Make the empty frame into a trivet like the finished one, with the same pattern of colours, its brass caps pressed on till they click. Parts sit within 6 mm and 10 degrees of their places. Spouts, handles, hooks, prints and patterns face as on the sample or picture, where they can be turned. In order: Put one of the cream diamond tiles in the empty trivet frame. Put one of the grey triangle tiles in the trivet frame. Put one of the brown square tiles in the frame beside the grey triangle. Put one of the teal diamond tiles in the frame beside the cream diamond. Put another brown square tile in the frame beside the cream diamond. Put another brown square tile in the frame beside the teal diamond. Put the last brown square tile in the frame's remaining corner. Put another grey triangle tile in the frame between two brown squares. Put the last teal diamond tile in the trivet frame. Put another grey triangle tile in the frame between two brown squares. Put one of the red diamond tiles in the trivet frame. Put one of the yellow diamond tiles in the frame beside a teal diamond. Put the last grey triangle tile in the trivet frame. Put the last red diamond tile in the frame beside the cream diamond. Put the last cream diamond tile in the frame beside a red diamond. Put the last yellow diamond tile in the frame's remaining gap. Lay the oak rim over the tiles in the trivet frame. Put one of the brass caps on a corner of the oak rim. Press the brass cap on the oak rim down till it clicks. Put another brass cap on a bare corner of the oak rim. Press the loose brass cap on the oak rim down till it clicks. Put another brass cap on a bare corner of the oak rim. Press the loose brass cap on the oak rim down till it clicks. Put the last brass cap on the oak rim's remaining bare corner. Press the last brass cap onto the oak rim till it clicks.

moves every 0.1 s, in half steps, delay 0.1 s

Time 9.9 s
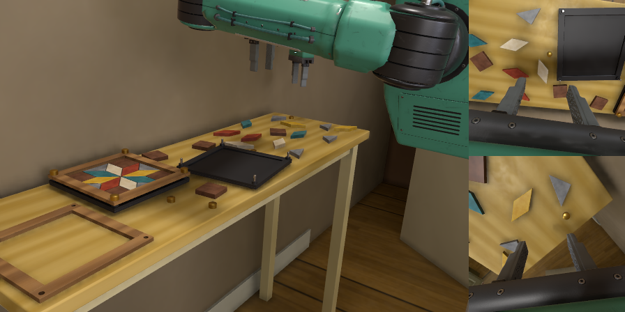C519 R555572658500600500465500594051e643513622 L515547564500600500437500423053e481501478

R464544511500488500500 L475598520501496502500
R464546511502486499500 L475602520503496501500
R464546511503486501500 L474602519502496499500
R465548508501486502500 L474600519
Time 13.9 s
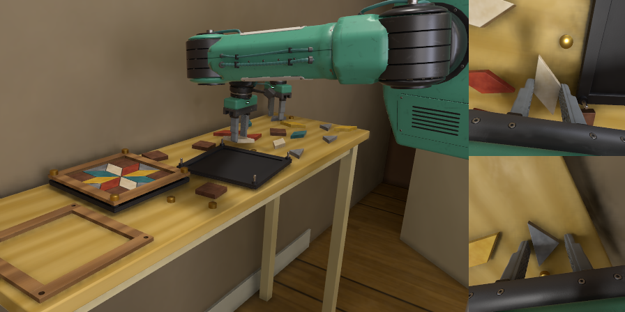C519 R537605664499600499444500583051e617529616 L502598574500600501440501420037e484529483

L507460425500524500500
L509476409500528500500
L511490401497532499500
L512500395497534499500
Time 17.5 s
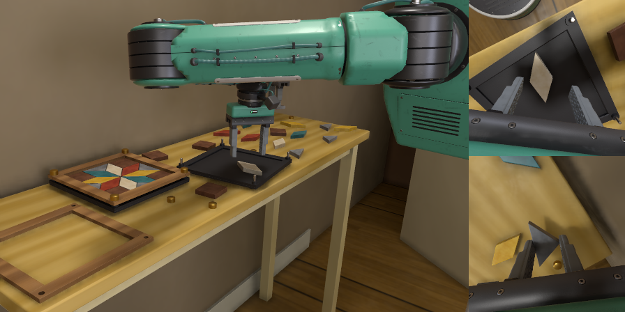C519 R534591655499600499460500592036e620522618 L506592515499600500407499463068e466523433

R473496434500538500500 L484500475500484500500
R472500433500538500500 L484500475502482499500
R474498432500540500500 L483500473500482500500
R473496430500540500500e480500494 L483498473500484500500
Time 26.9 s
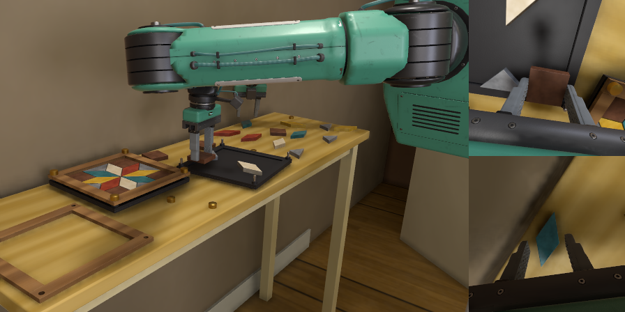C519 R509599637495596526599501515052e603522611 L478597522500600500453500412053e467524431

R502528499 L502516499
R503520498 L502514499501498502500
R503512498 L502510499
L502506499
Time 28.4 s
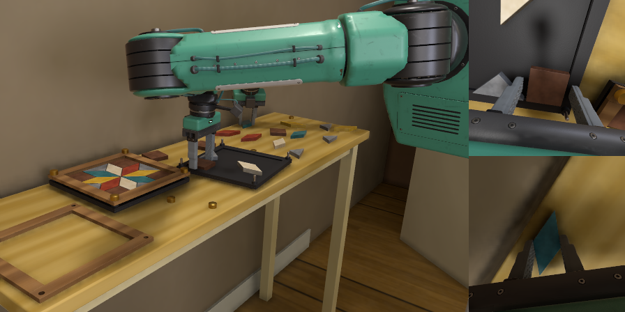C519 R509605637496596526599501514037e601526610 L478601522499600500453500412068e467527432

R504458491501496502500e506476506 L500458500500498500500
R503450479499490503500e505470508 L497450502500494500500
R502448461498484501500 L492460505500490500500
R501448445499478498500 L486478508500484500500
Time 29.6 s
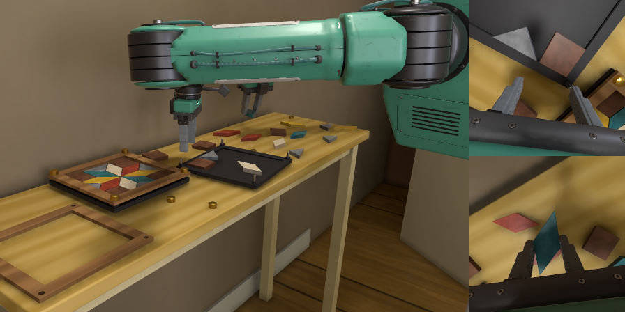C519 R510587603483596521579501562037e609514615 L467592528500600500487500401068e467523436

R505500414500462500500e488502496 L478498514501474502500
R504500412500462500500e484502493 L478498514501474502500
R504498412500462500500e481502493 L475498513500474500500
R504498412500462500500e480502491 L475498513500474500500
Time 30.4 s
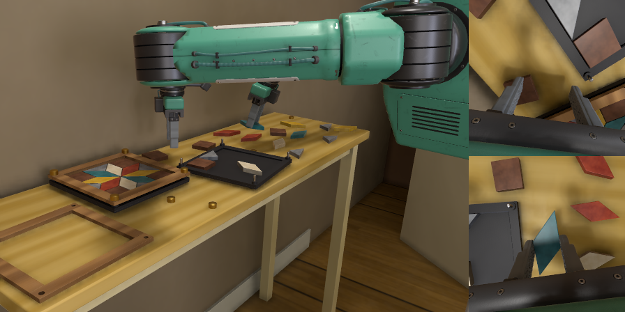C519 R511587566473596509533501594037e603514612 L456592534500600500527500404068e468524443

R505500414500462500500e466504483 L478498514500472500500
R504500412500462500500 L478498514501472502500
R506500411500462500500 L476496515501474502500
R506504411500462500500 L476496515500474500500
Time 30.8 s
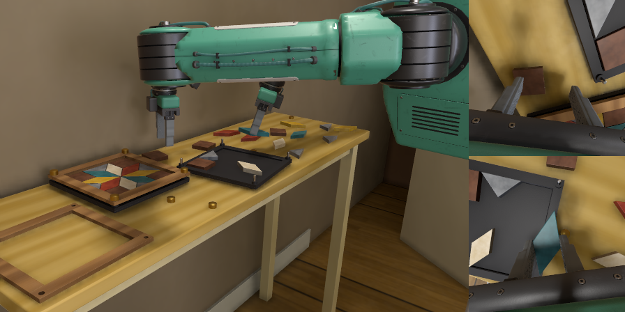C519 R512587548472596501506501600037e597514609 L451592538500600500545500411068e469524447

R507516418500464500500 L478498514500476500500
R507530427498468501500 L481498512500478500500
R504538443498474501500e474522481 L487504510501482502500
R505536459500482500500 L490516506501488502500
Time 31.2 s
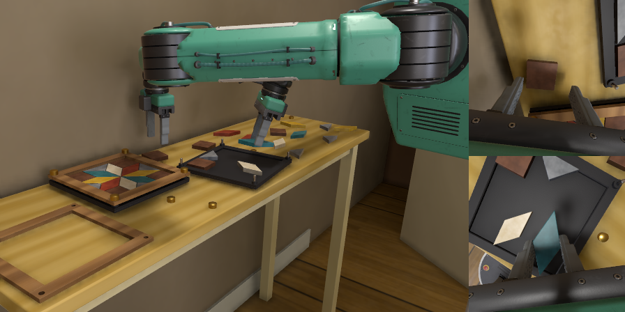C519 R513590531472596493480501598037e589518604 L446592541500600500561500420068e470525451

R506524475500490500500 L495520503500492500500
R503512489 L500512500
hold
L503496501
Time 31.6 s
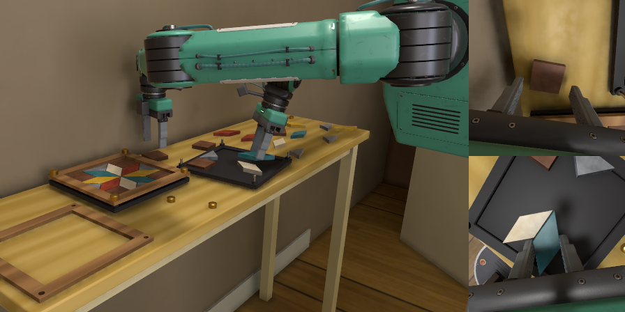C519 R514596525473596490471501596037e586520601 L444595542500600500566500425068e470526453

R504496500
R504500500 L503506501
R504508500500498500500 L502522499501502502500
R506514501 L502532499
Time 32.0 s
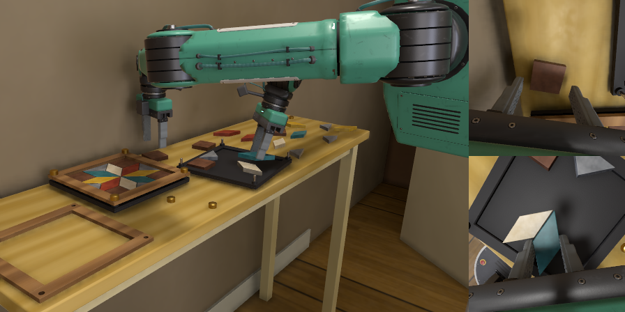C519 R514596525473596490471501596037e586521601 L444596542500600500566500425068e470526453

R503512501 L502532499
R502510499 L504524500
R502508499 L503516498
R503506501500500500500 L502508499
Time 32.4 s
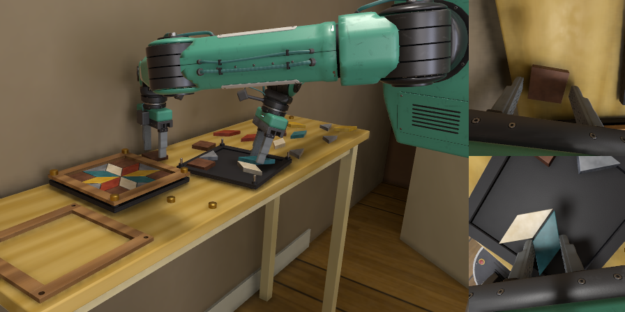C519 R514599525473596490470501595037e586522601 L444602542499600501565501424068e471530454

hold
hold
R502498499
hold
R502498499500500500531 L503496498500500500460
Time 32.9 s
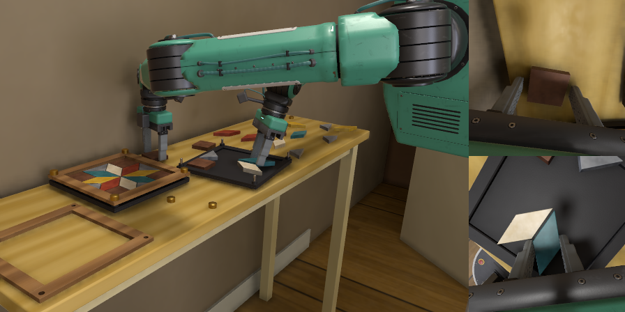C519 R514600525473596490470502595037e586523601 L444604542499600501565501424068e471530454

L502496499500500500460
L502498499500500500460
L503498501500500500490
L504498500500500500490
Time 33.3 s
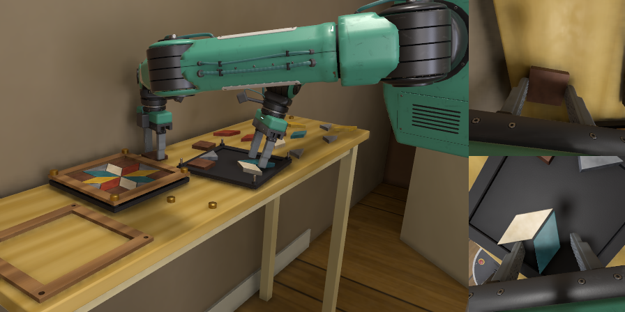C519 R514600525473596490470502595068e586523601 L444604542499600501565501424053e471530454

L504498500500500500490
R503490501 L502488499
R502474499 L502472499
R504462507 L508458495
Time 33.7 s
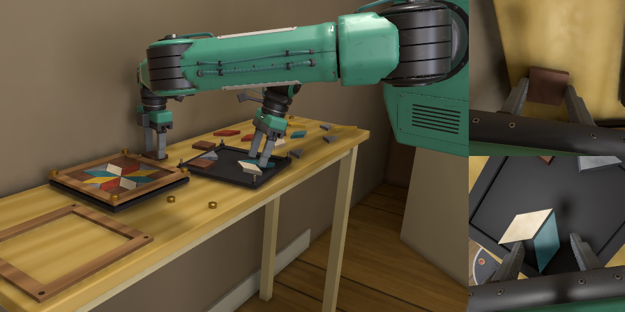C519 R514599525473596490470502595068e586523601 L444602542500600501565501424053e471530454

R509460522501502497500 L520450490500498500500
R516470544500506496500 L534450483500494500500
R519484564501508494500e539484528 L548454475498492501500
R523496582503508493500e549486533 L560466467498490501500
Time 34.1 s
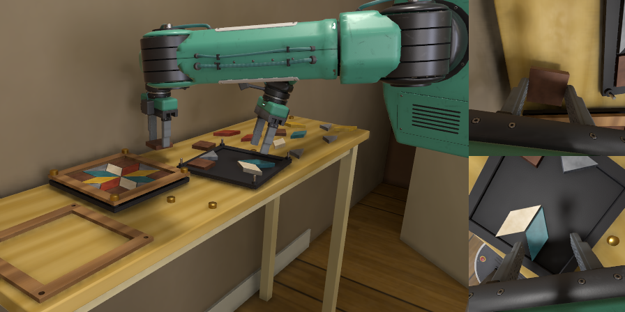C519 R516592532475596491473502596068e589519604 L449593539499600501567501426053e469526450

R525498593502510492500e553488533 L570484461499488498500e491488459
R527498599502512492500e558490532 L575494458499488498500e493494455
R529498602502512492500e559492527 L575496458499488498500e494496461
R530500601503510489500e555494527 L575500458499488498500
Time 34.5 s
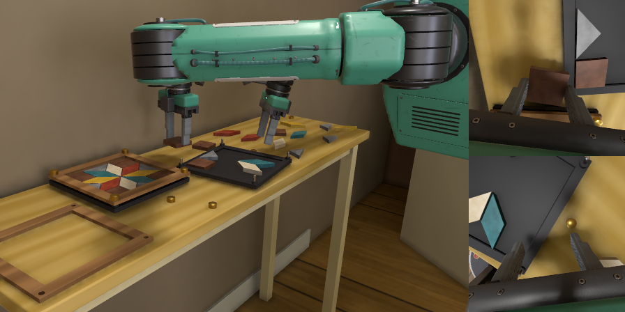C519 R521592554481598495481502598068e604515613 L465590530499600500574501433053e467523438

R530498601503510489500e553496524 L575500458500488500500
R528498601502510492500e549496521 L575500458500488500500
R528498601502512492500e547496518 L575498458499488498500
R527498599502512492500e541496512 L573498459499488498500e501500490
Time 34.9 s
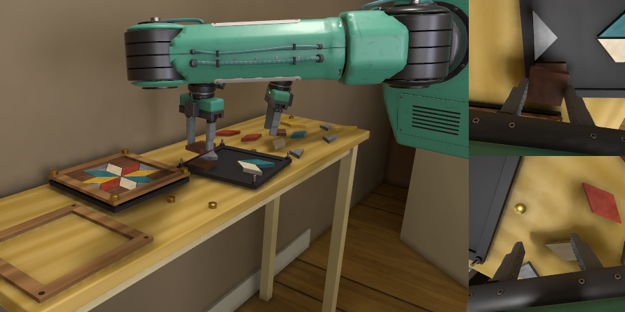C519 R527592576487599497489501599068e616514617 L480590521499600500580501439053e466522430

R527498599501512490500e535498511 L575500458499488498500e500512477
R528498601501510490500e531498509 L574498456500488500500e501514478
R528498601502510492500 L574498456500488500500e501510483
R527498592502510492500 L570502461500488500500e500504488
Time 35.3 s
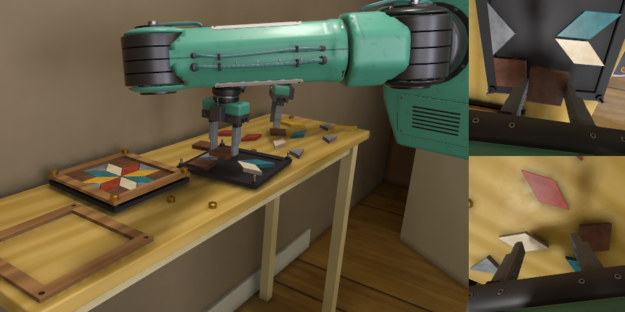C519 R531592595493600498495502600068e622513619 L494590514499600500584501446053e466524426

R525498581502510492500 L563512465499490498500
R520504566500508493500 L549522472499492498500
R514518548500506496500 L536528478499494498500
R507520526 L522522486
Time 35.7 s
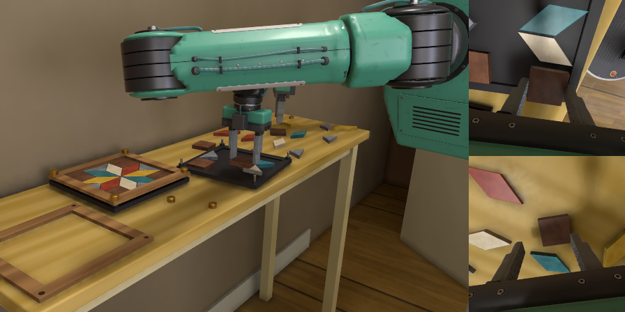C519 R535593612499600498502502600068e626513620 L506594507500600500588500452053e467526424

R504510510 L510512494
hold
R502498499502500499500
hold
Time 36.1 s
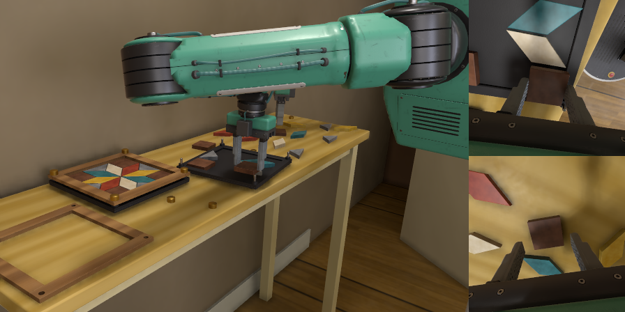C519 R536596614499600498503502600068e627515620 L508596506500600500588500453053e467528424

R501498497
hold
hold
R500498496 L501498497
hold
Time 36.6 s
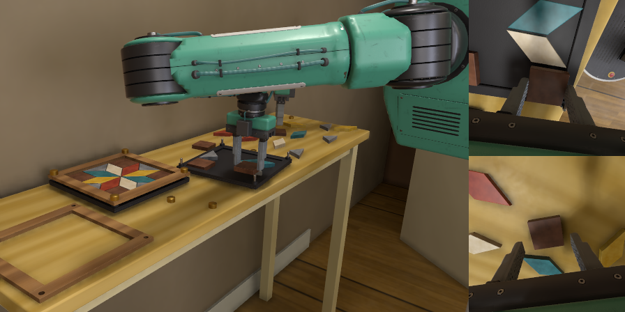C519 R536596614500600499503501600068e627515620 L508596506500600500588500453053e467528424

hold
hold
R502514499 L502506499501498502500
R503530501 L502512499
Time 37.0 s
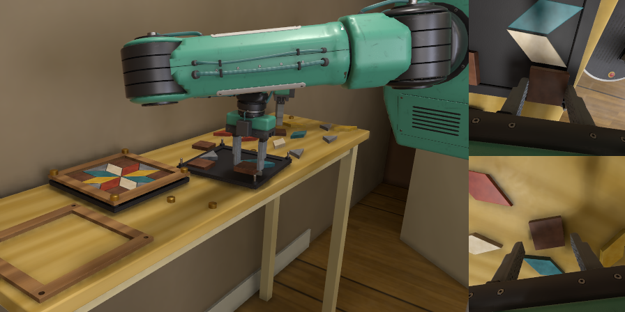C519 R535596614499600499503501600068e626515620 L507596506500600500588500453053e467528424

R503534501 L502516499
R502528499 L500514500
R501518497501500502500 L501514497
R502512496e492502498 L501514497
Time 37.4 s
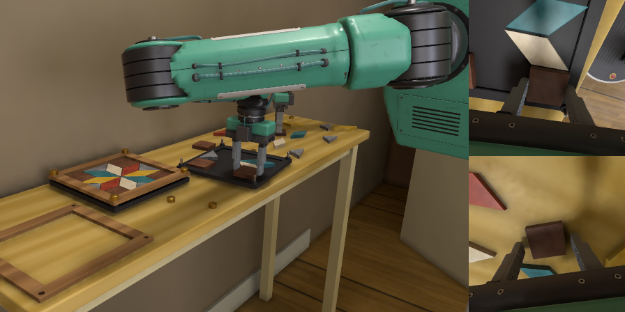C519 R535603614499600499503501600068e625518620 L507600506499600500588501453053e467529424

R503506498
hold
hold
hold
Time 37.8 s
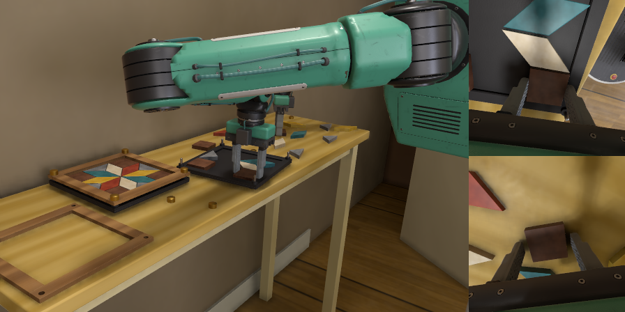C519 R536604614499600499503501600068e625518620 L507601506499600500588501453053e467530424

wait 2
R502496499500500500460 L502500499500500500515
R502496499500500500460
R500498500500500500460
R501498497500500500490
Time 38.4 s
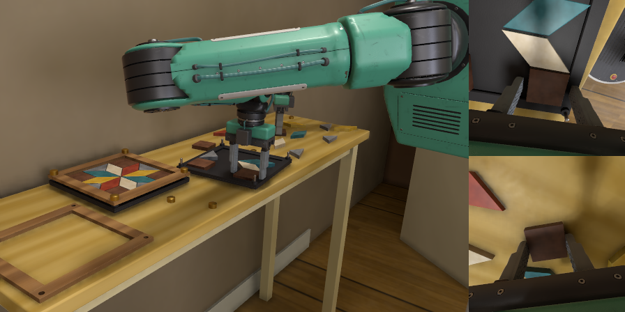C519 R536604614499600499503501600053e625518620 L507601506499600500588501453068e467530424

R501490497500500500490 L502488499
R502474499500500500490 L502472499
R499458491500498500500 L498460504
R499450475500492500500 L492454514
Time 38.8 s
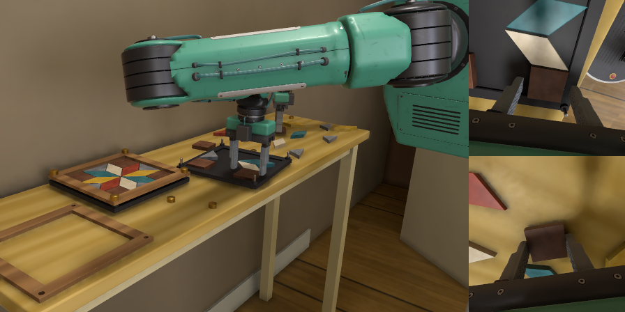C519 R535601614499600499503501600053e625517620 L507598506499600500588501453068e467529424

R495450458500484500500 L486462530
R492452441500478500500 L479480546500498500500
R489464426500472500500 L474496556
R486482414500466500500 L469498567
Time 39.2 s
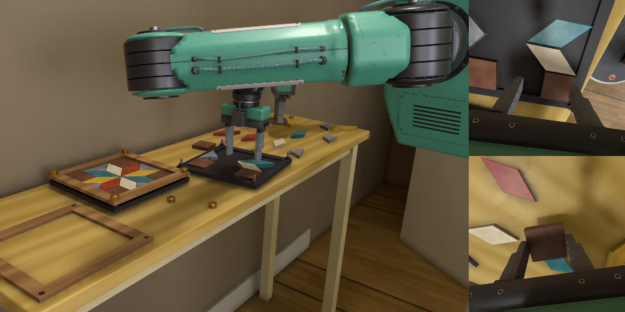C519 R534591604499600499490501599053e625513620 L504592514500600500589500454068e467526428

R487496407500464500500e460492489 L466498571500498500500
R487500407500462500500e454492486 L465498572e506496558
R487498407500462500500e457496487 L466498571503498501500
R488498406500464500500e453504485 L466496573503498501500
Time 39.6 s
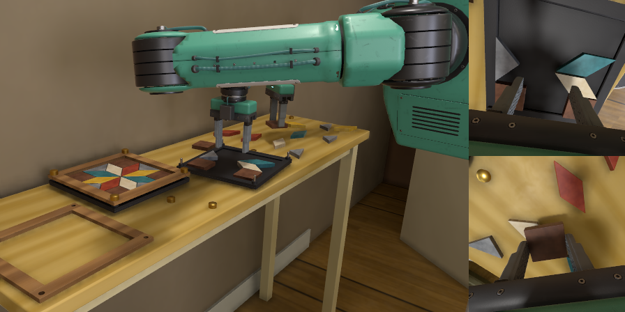C519 R531590585499600499464500593053e618511618 L496592529500600500589500455068e468526440

R488498406500464500500e448500481 L467500572501498502500
R487498407500464500500 L466498571501498502500
R487498407499464498500 L466498571
R487498407499462498500 L465496572500498500500
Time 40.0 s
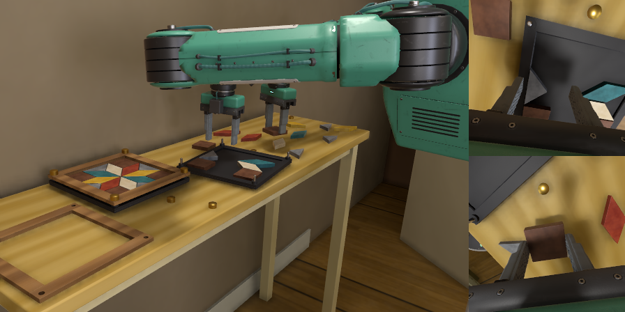C519 R529590565499600499440500580053e608511614 L488592544500600500590500456068e470526452

R487498407498462501500 L467498572
R487498407498464501500e438502465 L467498572501498502500
R488502413498466501500 L469498567
R489512422500470500500 L471498559501498502500
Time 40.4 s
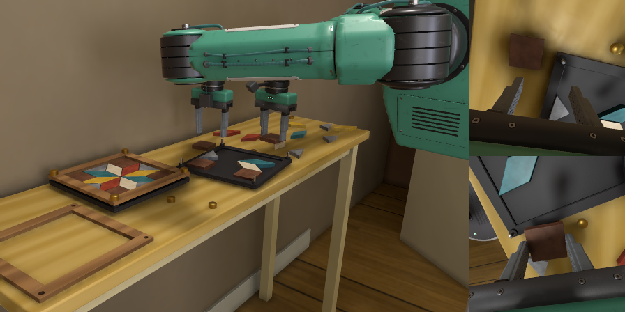C519 R526590546500600498421501561053e595512608 L481592560500600500590500457068e475526466

R491522437500476500500 L478508547
R496528455500482500500 L486518535
R497522473499490503500 L493520519
R501510487 L498510508
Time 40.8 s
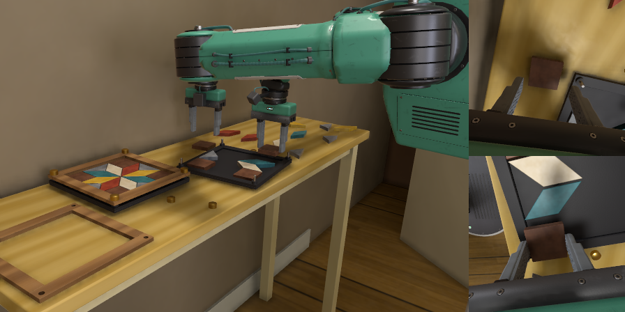C519 R524595534500600498412501547053e586515602 L476594569500600499591500458068e481527477

R502500496500498500500 L500500500
hold
hold
R500506500 L501514497502498499500
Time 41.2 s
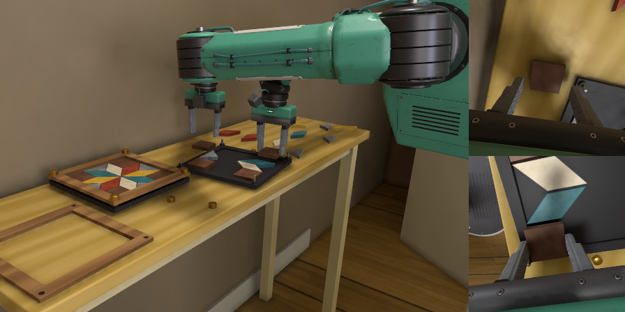C519 R524596533499600498411500546053e585516601 L476595570500600500591500458068e481528478

R503514501500502500500 L502530499
R503518501 L502536499
R502514499 L502528499
R502512499 L502520496
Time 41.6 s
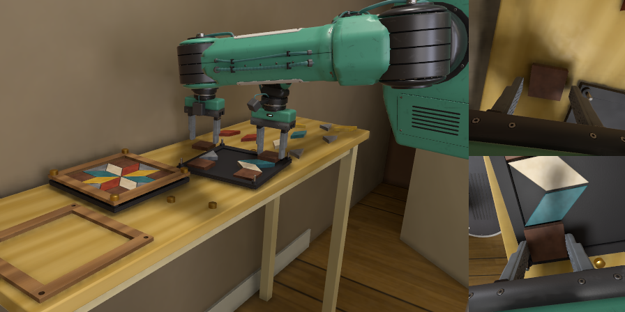C519 R524599533500600498412501547053e585517601 L476601570500600500591500459068e482531478

R502512499 L503512498
R502508499
Re495498496 L502500499
hold
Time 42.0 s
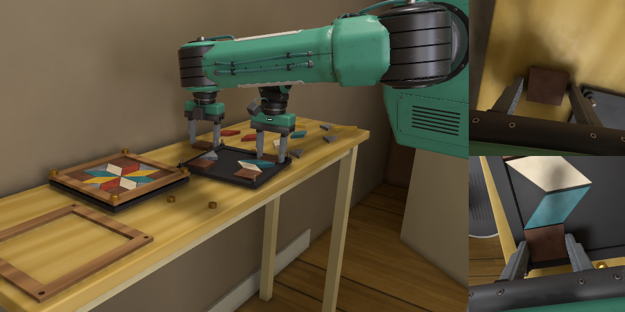C519 R524601533499600498412501547053e585519601 L476604570500600500591500459068e482532478

hold
R502498499500500500510 L502498499500500500460
R502498499500500500508 L502498499500500500460
L502498499500500500460
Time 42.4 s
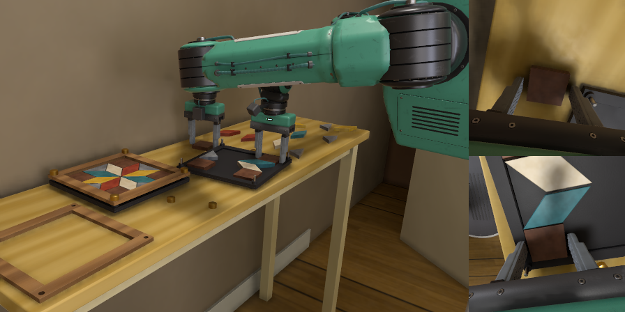C519 R524601533500600498412501547062e585518600 L476604570500600500591500459053e482533478

L502498499500500500460
R502496499 L502494499500500500490
R502482499 L503480498500500500490
R504466500 L503464498500500500490
R514454510 L507454493
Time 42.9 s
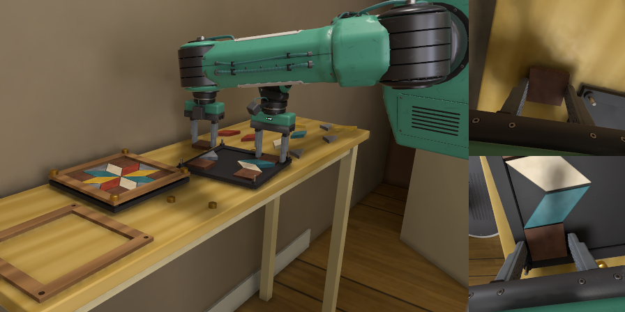C519 R524600533500600498412501547061e585517601 L476603570500600500591500459053e482532478

R524454527 L511450488
R539472547500502500500 L519452481500502500500
R552488560 L525458475
R563498574500502500500e581490546 L529474470500504500500
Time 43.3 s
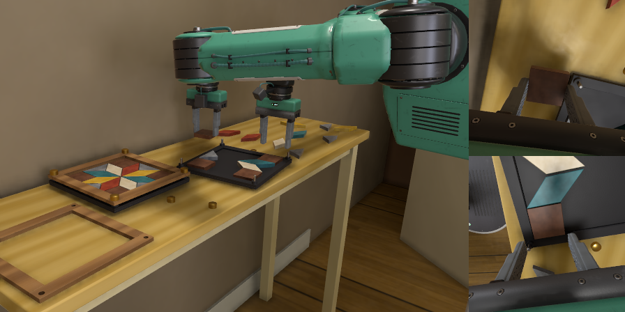C519 R528592539499600498412500547061e591513605 L478593568500600500591500458053e480527475

R568498582502504499500 L531490466
R570500586 L533498465500504500500
R569498584500502500500 L533498465
R570500586500502500500e602496531 L533498465500504500500
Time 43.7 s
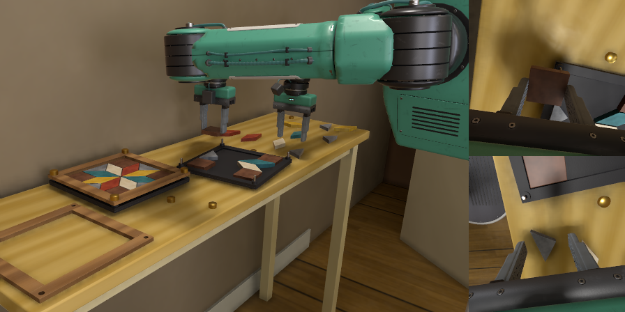C519 R543592559499600499413500549061e617511617 L485590561500600501590501455053e475526467

R570498586500504500500e602490524 L533500465
R569498584 L529508468500502500500
R569500584502504499500 L525518472499502498500
R569498584 L518522479499502498500
